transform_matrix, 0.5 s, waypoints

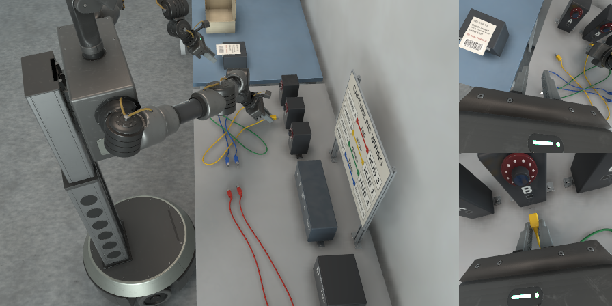R 668 30 822, 61 -18 -77, -29 -96 0, 15. L 512 308 977, 62 -9 -78, -14 -99 0, 28. Base. Camera 68 -1086 2139, 22 59 -78, 94 -35 0
right matrix: 0.739 -0.287 0.610 0.668 -0.220 -0.958 -0.183 0.030 0.637 0.001 -0.771 0.822; gripper: 0.015
left matrix: 0.768 -0.143 0.625 0.512 -0.108 -0.990 -0.094 0.308 0.632 0.005 -0.775 0.977; gripper: 0.028
base: 0.000 0.000 0.000

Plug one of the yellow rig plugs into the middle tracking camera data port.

right matrix: 0.732 -0.287 0.618 0.697 -0.218 -0.958 -0.186 0.021 0.646 0.001 -0.764 0.822; gripper: 0.000
